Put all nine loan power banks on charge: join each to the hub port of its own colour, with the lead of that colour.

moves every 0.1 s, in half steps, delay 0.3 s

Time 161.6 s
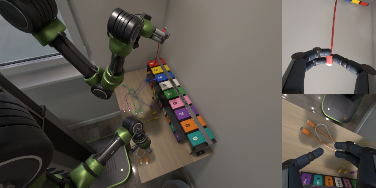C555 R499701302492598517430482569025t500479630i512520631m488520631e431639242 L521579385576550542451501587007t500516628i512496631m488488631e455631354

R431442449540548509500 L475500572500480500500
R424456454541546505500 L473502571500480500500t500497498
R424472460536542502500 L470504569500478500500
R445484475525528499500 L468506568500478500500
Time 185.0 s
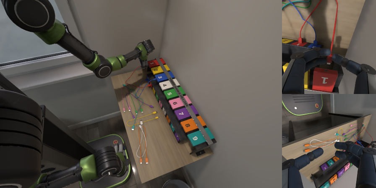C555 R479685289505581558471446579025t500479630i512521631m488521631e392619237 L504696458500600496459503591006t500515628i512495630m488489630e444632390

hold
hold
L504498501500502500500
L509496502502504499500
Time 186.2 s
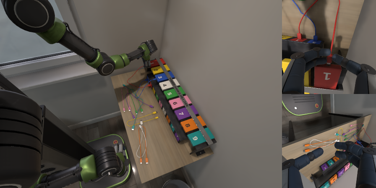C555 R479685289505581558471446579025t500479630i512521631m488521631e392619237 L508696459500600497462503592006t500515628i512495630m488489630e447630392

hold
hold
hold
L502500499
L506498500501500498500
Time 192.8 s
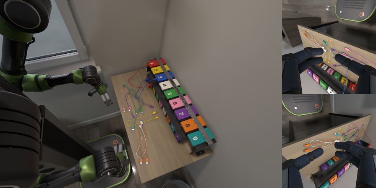C555 R478685288505581558471445579025t500479630i512521631m488521631e392619237 L451686362541582459472554579025t500522630i512480630m488479631e352619347

hold
hold
B500507500
B500520500
B500535500
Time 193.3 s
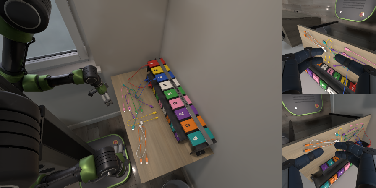C555 R478685288505581558471445579025t500479630i512521631m488521631e392619237 L451686362541582459472554579025t500522630i512480630m488479631e352619347

B501546500
B501554500
B501557500
B500556500
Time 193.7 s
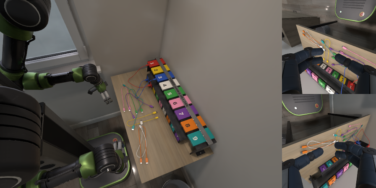C555 R475685296505581559471445578025t500479630i512521631m488521631e388619248 L448686370541582459472553580025t500522630i512480630m488479631e348619358

B500550500
B500540500
B501527500
B501513500
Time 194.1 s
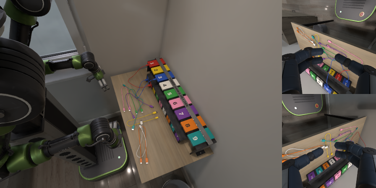C555 R467685322505581558471446579025t500479630i512521631m488521631e380619272 L440686395541581459472554579025t500522630i512480630m488479631e340619381

hold
hold
hold
hold
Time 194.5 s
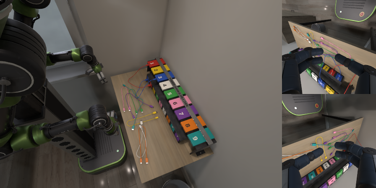C555 R463685331505581558471446579025t500479630i512521631m488521631e377619280 L436686405541581459472554579025t500522630i512480630m488479631e337619389

hold
hold
hold
L502500499
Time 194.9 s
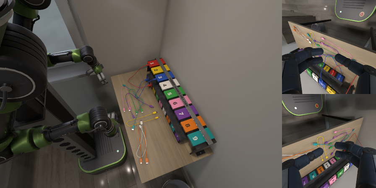C555 R464685329505581558471445578025t500479630i512521631m488521631e378619278 L437686403541582459472554579025t500522630i512480630m488479631e338619388

hold
hold
hold
hold
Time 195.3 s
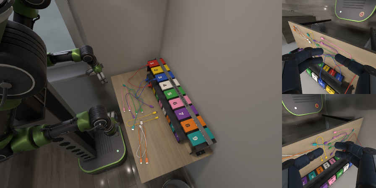C555 R464685330505581558471446579025t500479630i512521631m488521631e377619278 L437686404541581459472554579025t500522630i512480630m488479631e337619388

R501506502e500506500 L501506502e500506500
R501520502e500520500 L501520502e500520500
R500536500e500536500 L500536500e500536500
R502540499e500542500 L502540499e500542500
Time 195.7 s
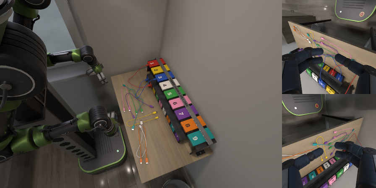C555 R464685330505581558471445579025t500479630i512521631m488521631e377620278 L437686404541582459472554579025t500522630i512480630m488479631e338619388

R502532499e500534500 L502532499e500534500
hold
hold
hold
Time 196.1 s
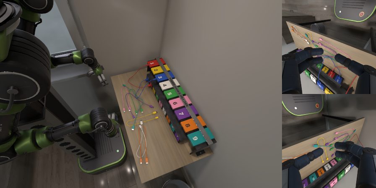C555 R464691330505581558471445579025t500479630i512521631m488521631e377626278 L437692404541582459472554579025t500522630i512480630m488479631e338626388

R526508524492508502500
R552514549484516503500
R578520575476522503500
R590522586472526504500
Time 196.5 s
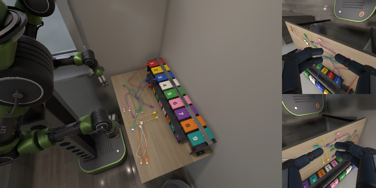C555 R464692330505581558471446579025t500479630i512521631m488521631e379627277 L437693404541582459472554579025t500522630i512480630m488479631e338626388

R595524595471528507500
R596522599471528507500
R593522598474526505500
R595522595481524499500
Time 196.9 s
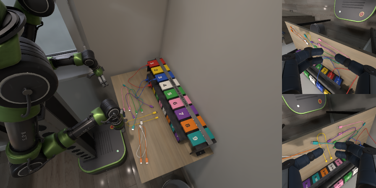C555 R477696342510589545484457589025t500479630i512521631m488521631e408642278 L437693404541582459472554579025t500522630i512480630m488479631e338626388

R594522591487522498500
R593524589491520497500
R593526589494520500500 L499500498
R592532587492522502500
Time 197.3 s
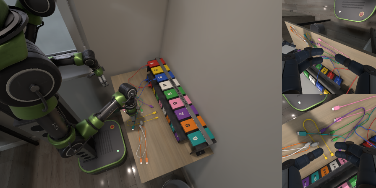C555 R494701359514594530499470595025t500479630i512521631m488521631e430649298 L437693404541582459472554579025t500522630i512480630m488479631e338626388

R581542578488524510500
R567552564486524515500
R543558541481522520500
R523556520479516521500
